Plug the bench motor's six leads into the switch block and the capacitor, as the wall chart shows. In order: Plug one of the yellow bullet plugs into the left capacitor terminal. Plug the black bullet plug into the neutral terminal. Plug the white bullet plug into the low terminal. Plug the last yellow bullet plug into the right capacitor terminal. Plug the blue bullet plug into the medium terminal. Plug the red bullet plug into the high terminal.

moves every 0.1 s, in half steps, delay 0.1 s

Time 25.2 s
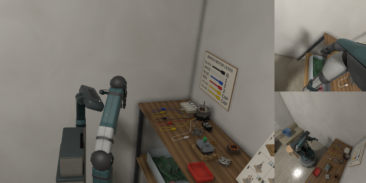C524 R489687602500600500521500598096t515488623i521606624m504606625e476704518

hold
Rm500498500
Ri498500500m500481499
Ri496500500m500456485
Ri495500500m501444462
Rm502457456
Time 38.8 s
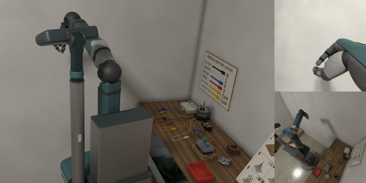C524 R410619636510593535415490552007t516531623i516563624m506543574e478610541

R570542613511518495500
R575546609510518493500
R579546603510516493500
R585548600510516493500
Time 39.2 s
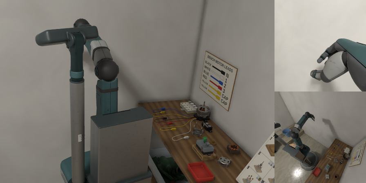C524 R424629659519590539422490562014t516526624i516567625m506543575e475610546

R589550594508516493500
R594552589508516491500
R596554584508516491500
R601554578508516491500
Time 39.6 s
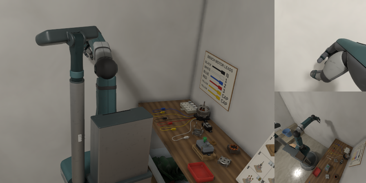C524 R444639678529587541429491570014t516526624i516567625m506543575e474610554

R603556571508514491500
R606558566506514492500
R608560559506514492500
R612562554505514490500
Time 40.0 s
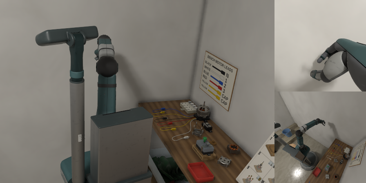C524 R465652692538583541437491577014t516526624i516567625m506543575e475612562

R615562547505514490500
R615562540505514490500
R615564534505514490500
R615568528503514491500
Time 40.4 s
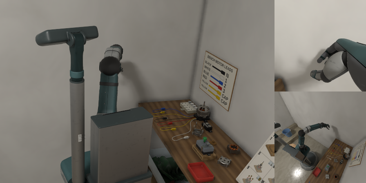C524 R490665700548579539444493583014t516526624i516567625m506543575e478614570

R616568523503514491500
R616570517503512491500
R616570511503512489500
R616572503503512489500
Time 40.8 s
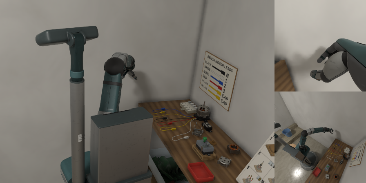C524 R514680704557574535452495588014t516526624i516567625m506543575e484618578

R616572496502514491500
R614574490502514491500
R610574485501512489500
R608576478501512489500
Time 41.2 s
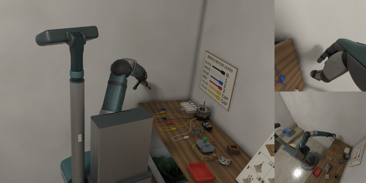C524 R538695702565570530460497592014t516526624i516567625m506543575e492622584

R606576472502512491500
R595570469500512492500
R583560471500510492500
R561546475500508494500
